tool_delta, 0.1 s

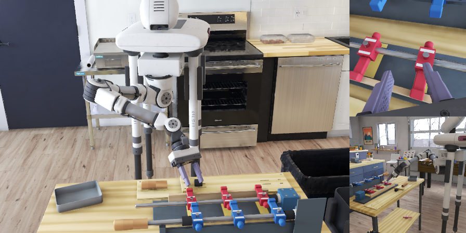R 59 739 1155, 33 68 -66, -87 -5 -49, 45. Base. Camera 1670, -1 39 92, 100 2 0

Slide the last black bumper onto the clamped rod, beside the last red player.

R485481487520496480500 B500500500
